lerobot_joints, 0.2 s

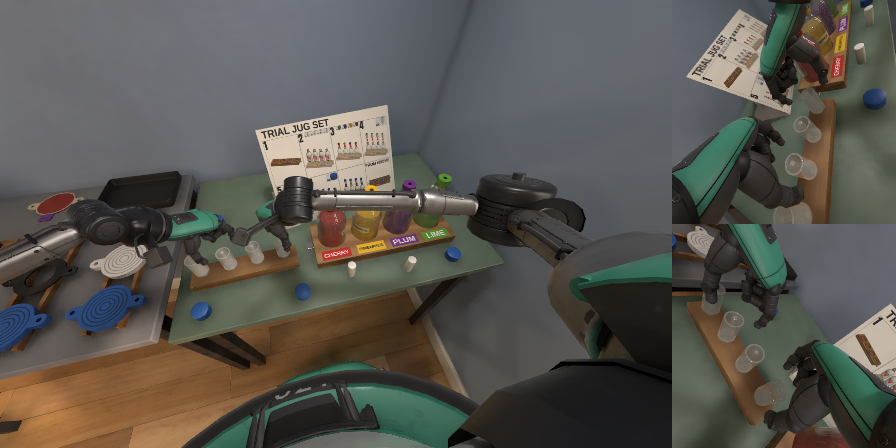R joints 66 29 -83 107 36 -66 53, 454 37 111, 0 0 -100, 87 49 -1, 43, tips 15 7 124, 15 86 125, 6 44 74, -10 40 66, -21 39 60. L joints 58 67 -72 114 74 -44 -6, 451 175 116, 2 0 -100, -64 77 -1, 43, tips 15 -7 124, 15 -87 126, 6 -44 74, -10 -40 66, -21 -39 59. Torso joints 310. Base. Head -14 48. Camera 103 -19 571, 61 -17 -78, -24 -97 2
{"right_j1.pos": 65.6, "right_j2.pos": 29.5, "right_j3.pos": -83.2, "right_j4.pos": 107.1, "right_j5.pos": 36.3, "right_j6.pos": -65.8, "right_j7.pos": 52.8, "right_grip.pos": 45, "right_thumb_x.pos": 15.2, "right_thumb_y.pos": 6.9, "right_thumb_z.pos": 124.2, "right_index_x.pos": 15.2, "right_index_y.pos": 86.1, "right_index_z.pos": 125.1, "right_middle_x.pos": 6.0, "right_middle_y.pos": 43.5, "right_middle_z.pos": 74.3, "right_ring_x.pos": -10.1, "right_ring_y.pos": 40.1, "right_ring_z.pos": 65.9, "right_little_x.pos": -21.1, "right_little_y.pos": 39.3, "right_little_z.pos": 59.6, "left_j1.pos": 57.7, "left_j2.pos": 66.7, "left_j3.pos": -71.9, "left_j4.pos": 113.6, "left_j5.pos": 74.2, "left_j6.pos": -44.1, "left_j7.pos": -5.9, "left_grip.pos": 45, "left_thumb_x.pos": 15.2, "left_thumb_y.pos": -7.3, "left_thumb_z.pos": 124.5, "left_index_x.pos": 15.0, "left_index_y.pos": -86.6, "left_index_z.pos": 125.8, "left_middle_x.pos": 6.5, "left_middle_y.pos": -43.8, "left_middle_z.pos": 74.2, "left_ring_x.pos": -10.2, "left_ring_y.pos": -40.1, "left_ring_z.pos": 66.1, "left_little_x.pos": -21.2, "left_little_y.pos": -39.4, "left_little_z.pos": 59.2, "t1.pos": 310.4, "forward.pos": 0.0, "left.pos": 0.0, "turn_left.pos": 0.0, "pan.pos": -14.2, "tilt.pos": 47.6}

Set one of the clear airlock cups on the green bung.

{"right_j1.pos": 64.1, "right_j2.pos": 29.5, "right_j3.pos": -83.9, "right_j4.pos": 105.6, "right_j5.pos": 34.8, "right_j6.pos": -63.9, "right_j7.pos": 52.7, "right_grip.pos": 29, "right_thumb_x.pos": 15.2, "right_thumb_y.pos": 18.9, "right_thumb_z.pos": 124.2, "right_index_x.pos": 15.2, "right_index_y.pos": 74.1, "right_index_z.pos": 125.1, "right_middle_x.pos": 6.5, "right_middle_y.pos": 43.5, "right_middle_z.pos": 74.3, "right_ring_x.pos": -10.2, "right_ring_y.pos": 40.1, "right_ring_z.pos": 65.7, "right_little_x.pos": -21.5, "right_little_y.pos": 39.3, "right_little_z.pos": 58.9, "left_j1.pos": 57.7, "left_j2.pos": 66.6, "left_j3.pos": -71.9, "left_j4.pos": 113.6, "left_j5.pos": 74.2, "left_j6.pos": -44.2, "left_j7.pos": -5.9, "left_grip.pos": 45, "left_thumb_x.pos": 14.8, "left_thumb_y.pos": -6.7, "left_thumb_z.pos": 124.5, "left_index_x.pos": 15.0, "left_index_y.pos": -87.0, "left_index_z.pos": 125.8, "left_middle_x.pos": 6.5, "left_middle_y.pos": -43.8, "left_middle_z.pos": 74.3, "left_ring_x.pos": -10.3, "left_ring_y.pos": -40.0, "left_ring_z.pos": 66.2, "left_little_x.pos": -21.6, "left_little_y.pos": -39.5, "left_little_z.pos": 58.4, "t1.pos": 310.4, "forward.pos": 0.0, "left.pos": 0.1, "turn_left.pos": 0.0, "pan.pos": -14.1, "tilt.pos": 47.6}
